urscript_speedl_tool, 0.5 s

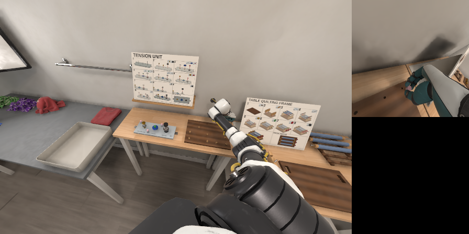R 369 616 625, 0 100 1, 89 0 46, 5, tips 15 36 124, 24 56 125, 6 56 125, -9 40 59, -21 39 54. Base. Head -37 41. Camera 1483, 1 67 74, 100 -1 0

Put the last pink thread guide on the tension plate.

speedl(in_tool([-0.018, -0.207, -0.030, 0.01, 0.00, -0.07]), a=5)
rq_move(255)
set_thumb([-0.001, -0.001, 0.002])
set_index([0.000, 0.000, 0.000])
set_middle([0.000, 0.000, 0.000])
set_ring([-0.002, 0.003, -0.003])
set_little([-0.001, 0.003, -0.004])
set_base([0.000, 0.000, 0.000])
set_head([0.00, 0.00])
